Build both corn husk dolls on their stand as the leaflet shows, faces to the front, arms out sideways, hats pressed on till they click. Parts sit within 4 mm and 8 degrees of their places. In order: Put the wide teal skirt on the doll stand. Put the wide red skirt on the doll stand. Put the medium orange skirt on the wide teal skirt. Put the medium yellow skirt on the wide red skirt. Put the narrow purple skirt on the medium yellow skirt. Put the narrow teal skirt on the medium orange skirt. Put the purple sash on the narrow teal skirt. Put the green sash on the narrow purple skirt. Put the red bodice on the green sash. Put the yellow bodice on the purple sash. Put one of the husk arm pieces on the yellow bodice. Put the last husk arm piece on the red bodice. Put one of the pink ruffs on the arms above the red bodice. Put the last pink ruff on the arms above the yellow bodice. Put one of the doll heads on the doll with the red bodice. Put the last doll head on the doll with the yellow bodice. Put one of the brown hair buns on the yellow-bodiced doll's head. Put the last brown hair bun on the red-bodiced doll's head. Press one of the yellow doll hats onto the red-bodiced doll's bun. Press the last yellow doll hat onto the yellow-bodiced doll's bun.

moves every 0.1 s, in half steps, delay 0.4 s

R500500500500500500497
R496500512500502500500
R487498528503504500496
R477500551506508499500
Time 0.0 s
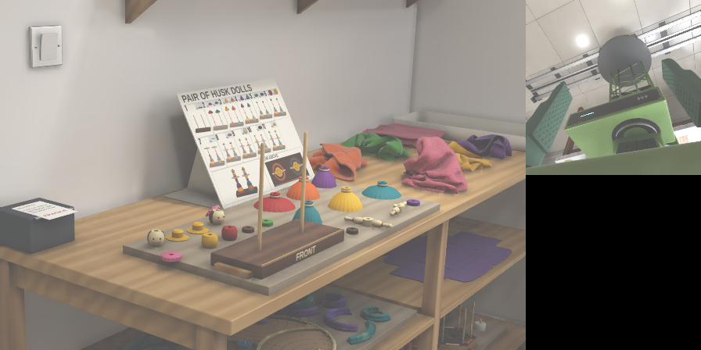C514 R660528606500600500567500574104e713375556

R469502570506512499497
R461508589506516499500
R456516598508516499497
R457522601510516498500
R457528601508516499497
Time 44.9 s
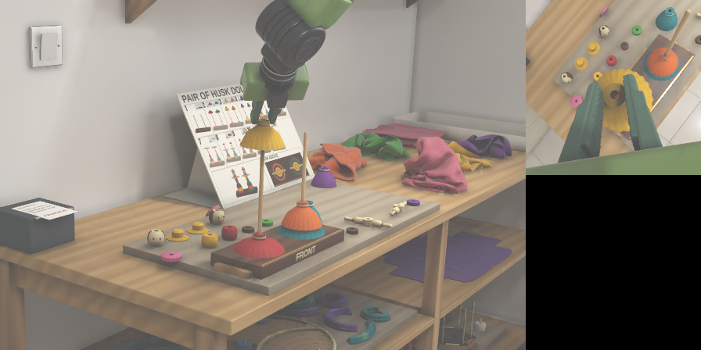C514 R501576658483574565597500526023e588446592

R500538500
R500550500
R499558502
R500566500
R500572500
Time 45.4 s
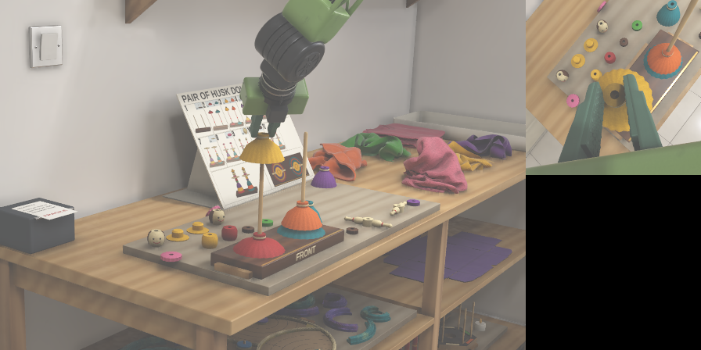C514 R501583658483574565597500526023e586450593

R500574500
R500572500
R500566500
R500558500
R500550500
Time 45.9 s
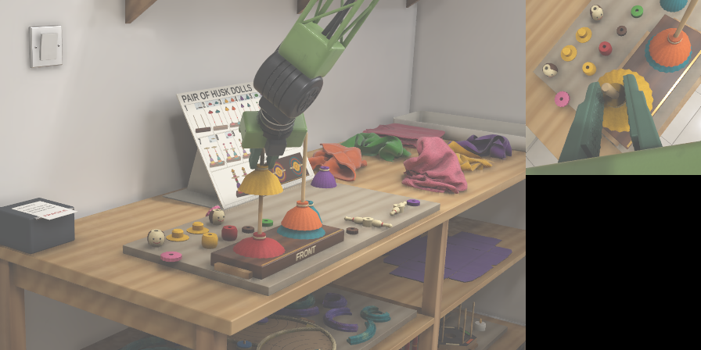C514 R501599659483574565597500526023e579460595

R500544500
R500536500
R500528500
R500518500
R500512500
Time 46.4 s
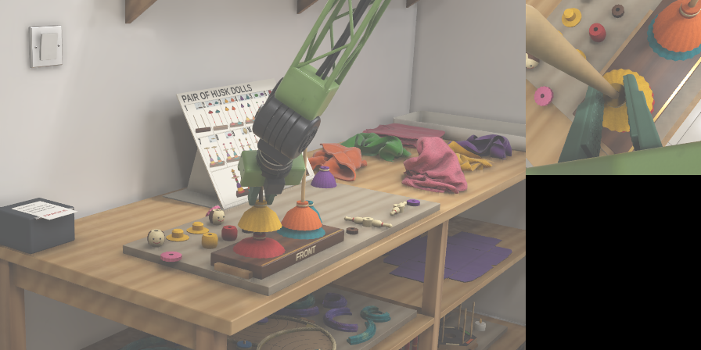C514 R501616659483574565597500526023e573473597

hold
hold
hold
R500500500500500500517
hold
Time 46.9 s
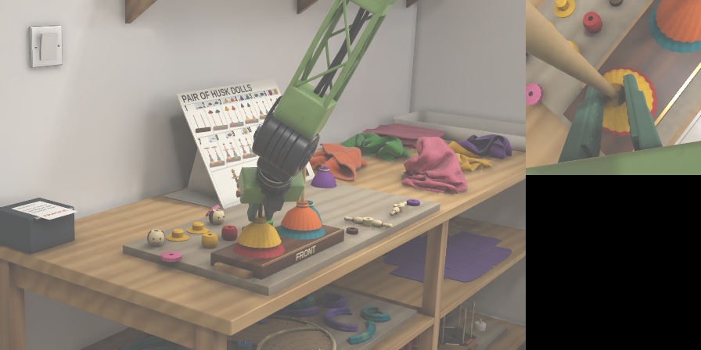C514 R501623659483574565597500526023e571478598

hold
hold
hold
hold
hold
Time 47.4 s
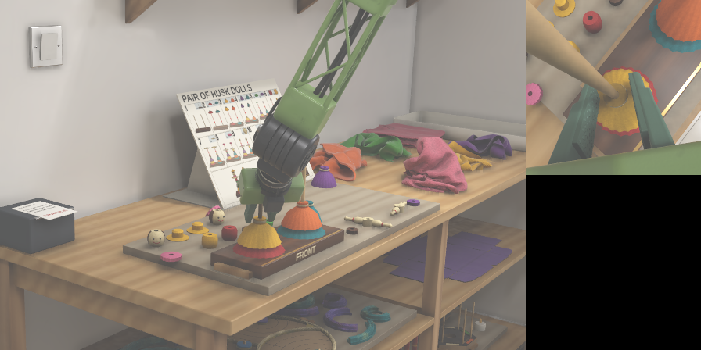C514 R501623659483574565597500526039e571478598

hold
R502484491497498500500
R505466481497494500500
R512446469494490501500
R519436461490486500500
R532426464490484497500
R541422471493486497500
R544430490494492498500
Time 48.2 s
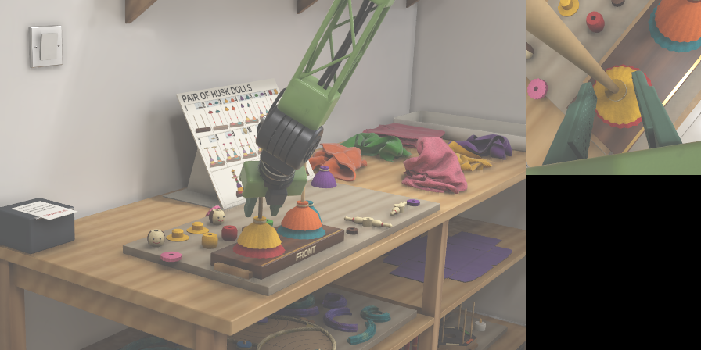C514 R502619657481575564596500528040e572474597

R546438509495496496500
R545444539
R541446561501502496500
R537452579503504497500
R531458592504506498500
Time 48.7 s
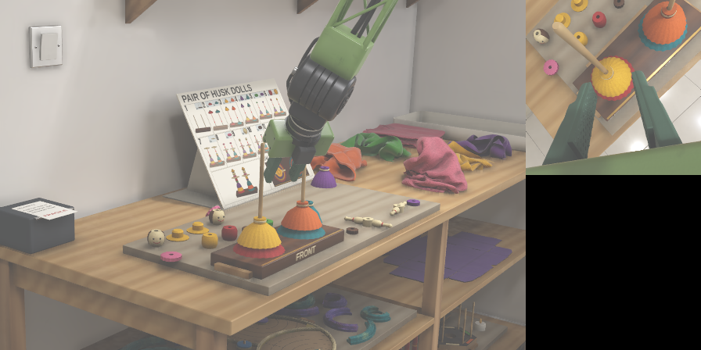C514 R512599649475579556592501539040e584452594

R526462601504506498500
R522466603505506497500
R521472604507506498500
R520476606506508499500
R516480608506508499500
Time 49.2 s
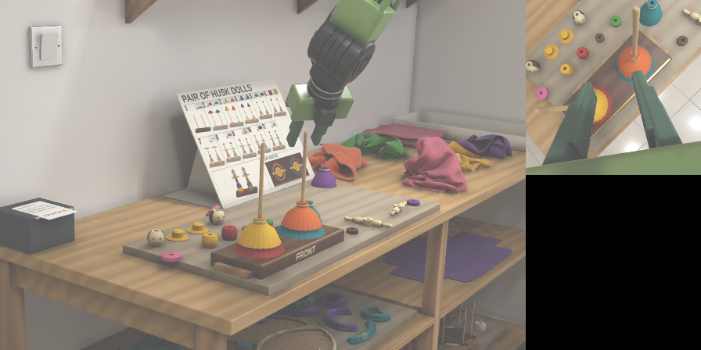C514 R522586669479579557593498537040e596442603

R514480607506506499500
R516486608506506499500
R517490609506508499500
R514496609504508498500
R513498608503506500500
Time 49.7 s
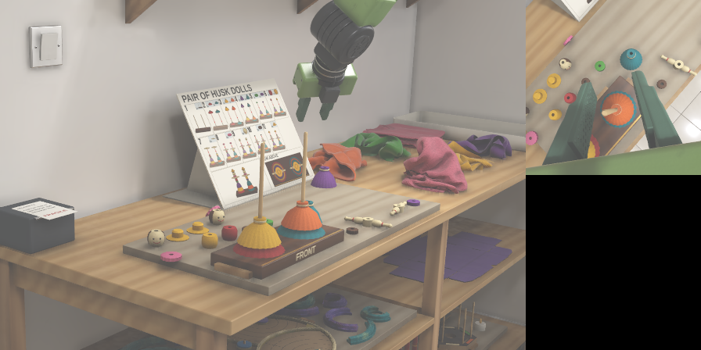C514 R526579694483577562595495531040e602443618

R516504608503506500500
R516510608503506500500
R514518607503504500500
R517522606503504500500
R517528603501504498500
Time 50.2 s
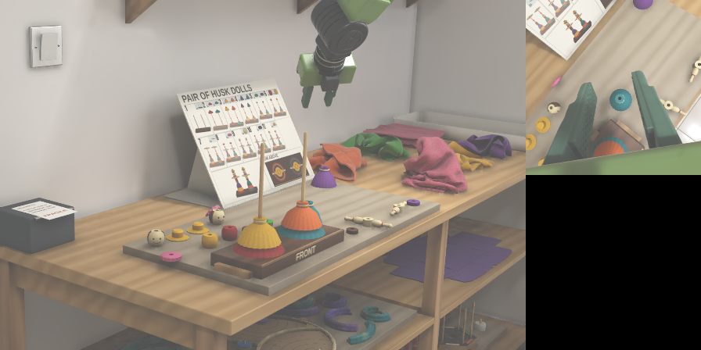C514 R531577727489575565597494524040e606450633

R515536602
R515540599502502501500
R513542598502502501500
R515546597
R513550595500500503500
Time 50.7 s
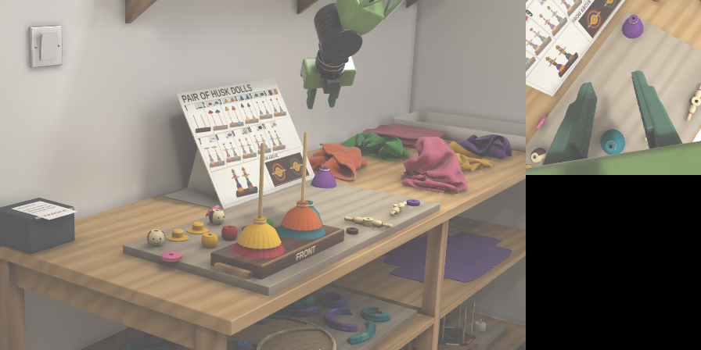C514 R535583755493575566598492520040e608464650

R513550595
R511552594500498503500
R513556593502496504500
R511560588501496506500
R509566584501496506500
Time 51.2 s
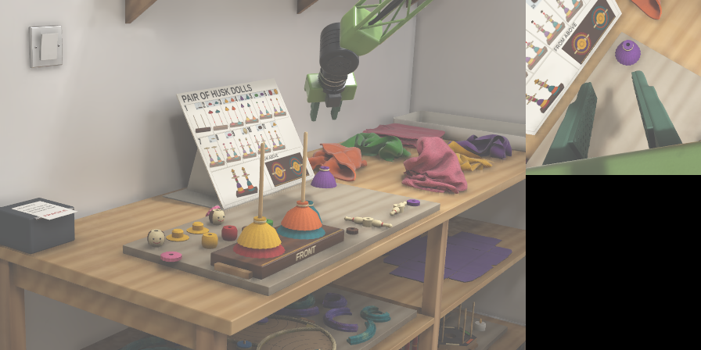C514 R539595781493575566598493519040e610485666

R507572577501494506500
R508570560501494506500
R503566541501494506500
R498552522501494506500
R498538509
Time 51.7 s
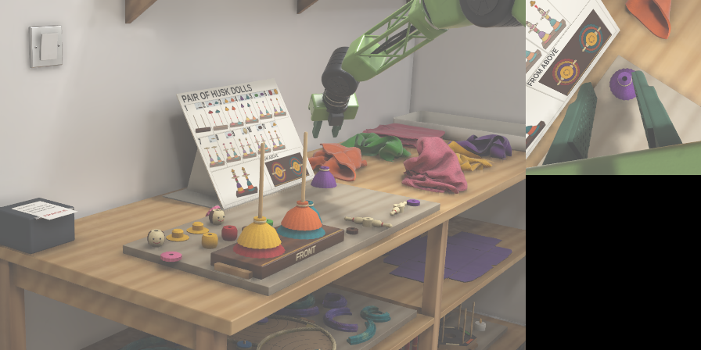C514 R542611805489575565598496521040e614513680

R500518503
hold
hold
hold
R498516499
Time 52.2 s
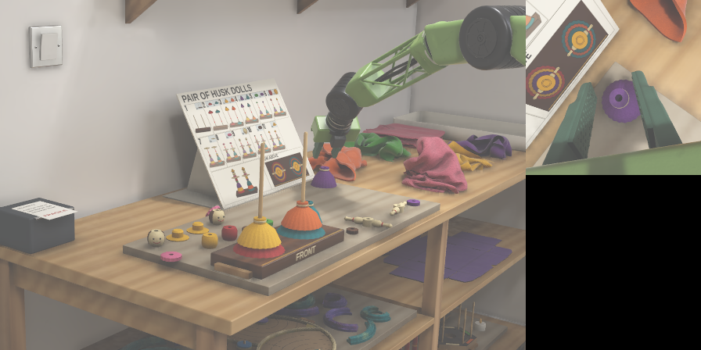C514 R543625813483575564597500525040e617533687

R498530499
R500536500
R500526500
R500514500
R500510500
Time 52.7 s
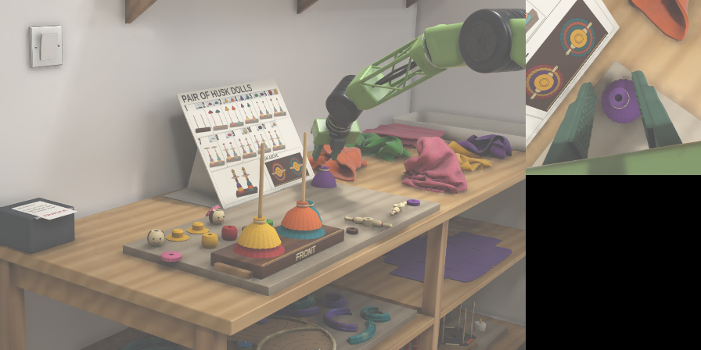C514 R542628813483574565597500525040e617535687

hold
R500502500
R500500500500500500476
hold
hold
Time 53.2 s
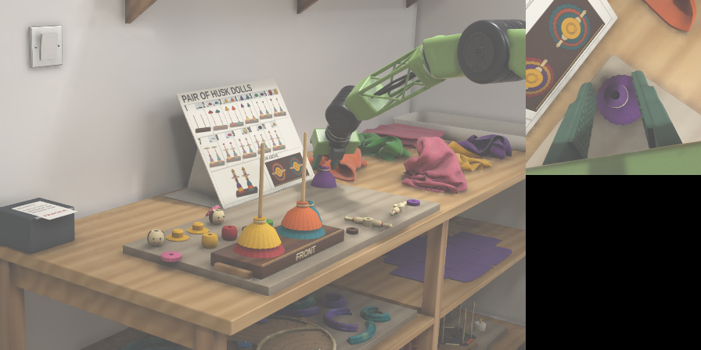C514 R542633813483574565597500525040e617540687

hold
hold
hold
hold
hold
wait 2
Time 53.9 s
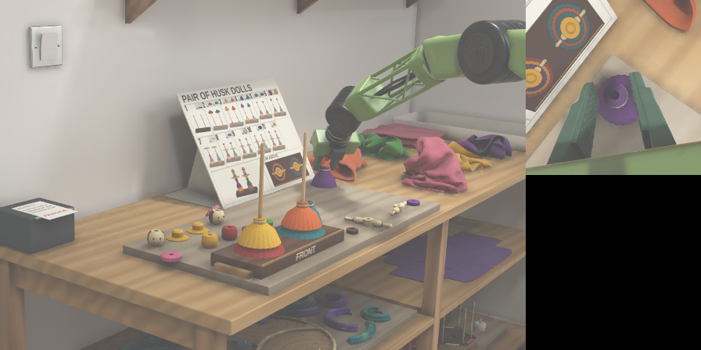C514 R543633813483574565597500525029e617540687

R500500500500500500504
hold
hold
hold
hold
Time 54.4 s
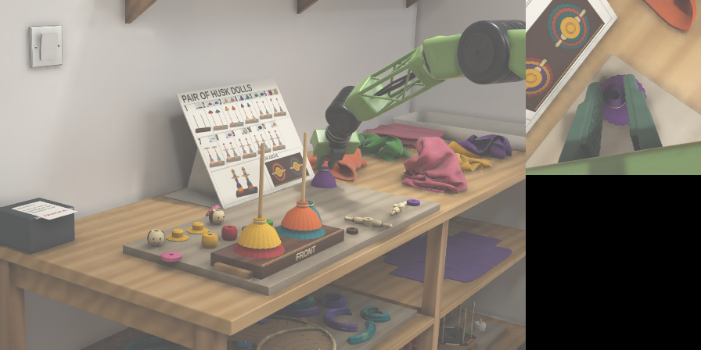C514 R543633813483574565597500525023e617540687

R500482497
R498462493500502497500
R493446474498506493500
R485444455496508492500
R480442432496508492500
R474442417496508492500
R470448409496506492500
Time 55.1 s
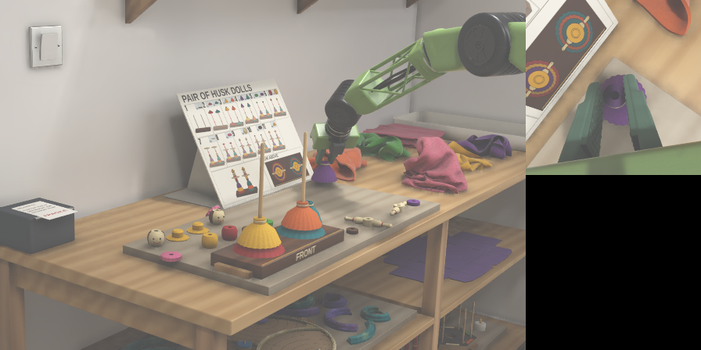C514 R542628812485575565597499524023e617537687

R467454407495506493500
R469456405495506493500
R468456402497504495500
R470458404499502494500
R470458404499502494500
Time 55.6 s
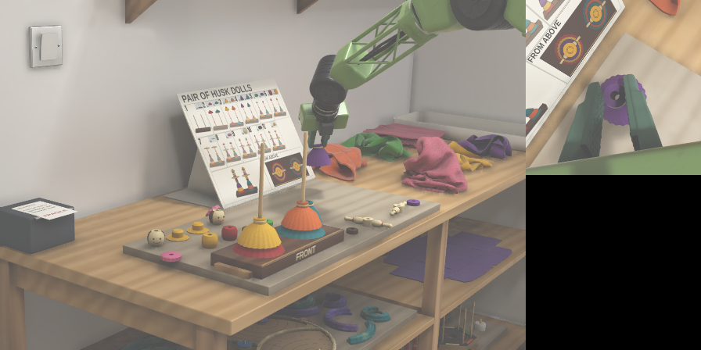C514 R536614792493577563598493519023e609514676

R468462402
R468460402
R468460402501500498500
R470460404501498498500
R470460404501498498500
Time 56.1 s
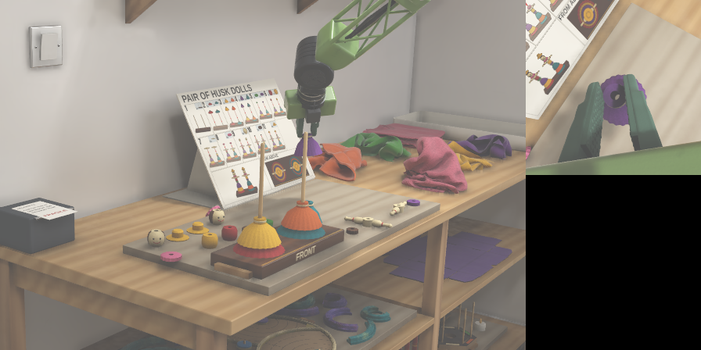C514 R527602766499578563598489516023e601494661

R470458404503498500500
R470460404502496501500
R471460402502494501500
R473458403500494503500
R473460403502494504500
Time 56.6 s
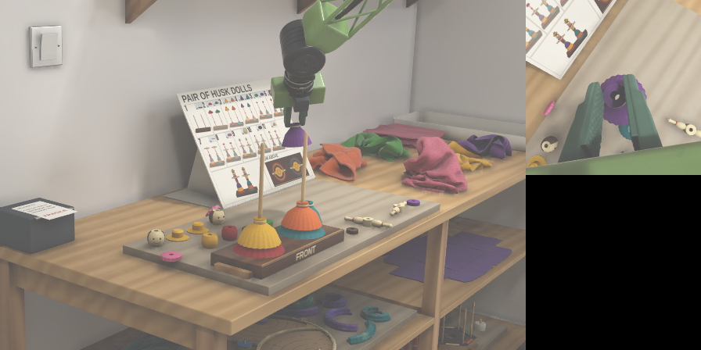C514 R519591740498577564598488517023e596477645

R474460402502492504500
R475462400502490504500
R475464400502490504500
R475470397501492506500
R476474396499492504500
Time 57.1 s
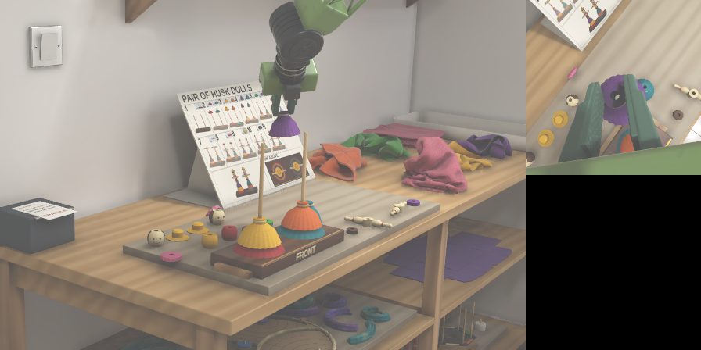C514 R512580714492575566597490522023e594461628

R479476396499490504500
R482484395499490504500
R482490395499490504500
R484496405497490503500
R487502420496490505500
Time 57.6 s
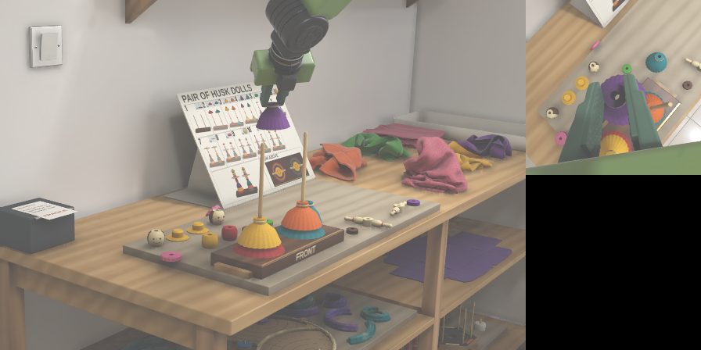C514 R505571686483574565595494531023e594448610

R491510444495490503500
R494516467496492502500
R499512486
hold
hold
